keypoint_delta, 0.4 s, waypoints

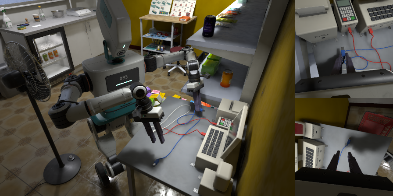R 38 638 593, 31 94 -15, -85 35 40, 34. L 295 686 884, 17 92 -36, -62 -19 -76, 14. Base. Camera 745, -1 56 83, 100 2 0

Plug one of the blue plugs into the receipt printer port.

R504520454459519503465501521 L539515512553506545531494527 B500500500
